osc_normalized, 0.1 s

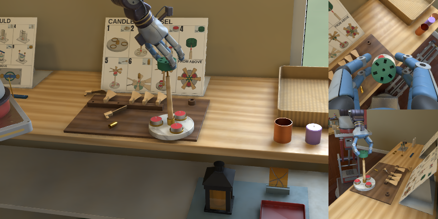R 717 19 256, 50 2 -86, 3 -100 0, 53, tips 18 -34 147, 18 34 146, -18 35 147, -18 -35 146. Base. Camera 59 -1078 731, 44 77 -45, 85 -52 -7

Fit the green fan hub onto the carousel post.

[0.000, 0.000, 0.000, 0.000, 0.000, 0.000, 0.17, 0.000, 0.000, 0.000, 0.000, 0.000, 0.000, 0.000, 0.000, 0.000, 0.000, 0.000, 0.000, 0.000, 0.000, 0.000]
